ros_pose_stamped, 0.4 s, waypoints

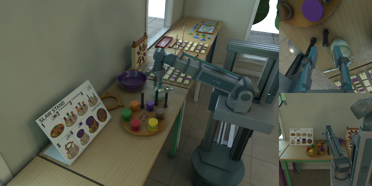R 165 -529 168, 0 0 -100, -49 -87 0, 37. Base. Camera 1331 -120 971, -74 -35 -58, -43 91 0
pose: {position: {x: 0.1647, y: -0.5289, z: 0.1677}, orientation: {x: -0.967, y: 0.255, z: -0.001, w: 0.000}}
gripper: {position: 0.0367}
base: {forward: 0.0000, left: 0.0000, turn_left: 0.000}

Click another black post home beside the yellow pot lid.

pose: {position: {x: 0.1669, y: -0.5308, z: 0.0645}, orientation: {x: -0.967, y: 0.255, z: -0.001, w: 0.000}}
base: {forward: 0.0001, left: 0.0000, turn_left: 0.000}
